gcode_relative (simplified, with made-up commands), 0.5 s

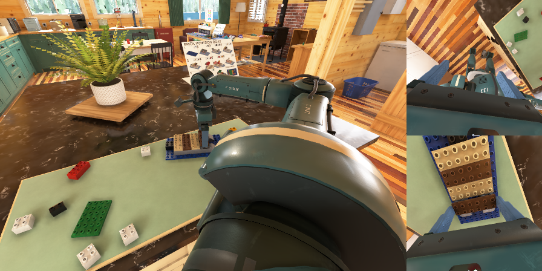R 319 -586 62, 0 0 -100, 55 -83 0, 95. L 312 164 487, 0 0 -100, 0 -100 0, 110. Base. Head -64 35. Camera 68 -79 457, 36 -73 -57, -90 -44 0

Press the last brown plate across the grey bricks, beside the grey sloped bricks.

T1 G91 G1 X1.8 Y0.9 Z-9.3 A0.0 B0.0 C0.0 S85.0
